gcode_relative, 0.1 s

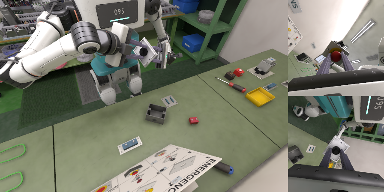R 360 -4 348, -26 82 -51, -19 47 86, 35. L 346 39 321, 25 -82 52, -48 36 80, 41. Base. Camera 782 -267 638, -54 36 -76, 53 85 3

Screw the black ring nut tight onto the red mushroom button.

T1 G91 G1 X-0.4 Y-0.6 Z0.8 A-3.4 B9.1 C-6.2 S26.7
T2 G91 G1 X0.0 Y0.0 Z0.0 A0.0 B0.0 C0.0 S30.1
